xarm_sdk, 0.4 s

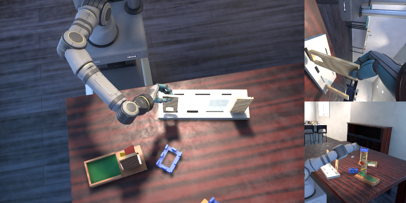R 464 231 206, 11 76 -64, -98 19 6, 4, tips 13 32 105, 18 48 105, 4 48 106. Base. Camera 975 129 1398, -39 3 -92, 15 99 -3
arm.set_servo_cartesian([463.8, 231.1, 206.1, 174.5, 50.1, -105.3])
arm.set_gripper_position(37)
arm.move_thumb(12.6, 32.1, 104.8)
arm.move_index(17.7, 48.2, 105.4)
arm.move_middle(3.9, 48.2, 105.5)
base.move(0.0, 0.0, 0.0)

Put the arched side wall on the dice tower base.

arm.set_servo_cartesian([487.4, 158.9, 229.6, 178.5, 51.1, -116.6])
arm.set_gripper_position(0)
arm.move_thumb(14.6, 46.1, 100.0)
arm.move_index(16.7, 40.4, 102.7)
arm.move_middle(4.0, 42.5, 102.8)
base.move(0.1, 0.1, 0.0)
